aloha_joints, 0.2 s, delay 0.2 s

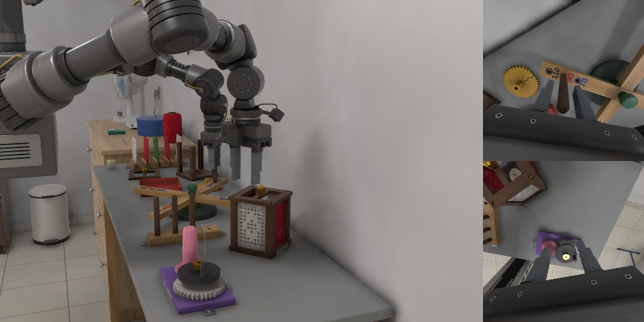R joints 122 38 -123 102 -73 21 122, 527 -324 250, 0 0 -100, 46 -89 0, 48. L joints 103 23 -127 69 -64 22 99, 636 302 129, 0 0 -100, -61 -79 0, 36. Torso joints 766. Base. Camera 158 -1359 541, 32 92 -23, 94 -33 0
[1.792, 0.408, -2.211, 1.203, -1.120, 0.378, 1.729, 0.33, 2.123, 0.668, -2.141, 1.780, -1.283, 0.375, 2.133, 0.44, 0.766, 0.000, 0.000, 0.000]

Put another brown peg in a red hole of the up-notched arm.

[1.838, 0.411, -2.211, 1.220, -1.148, 0.403, 1.687, 0.33, 2.124, 0.670, -2.141, 1.782, -1.283, 0.374, 2.134, 0.44, 0.766, 0.000, 0.000, 0.000]
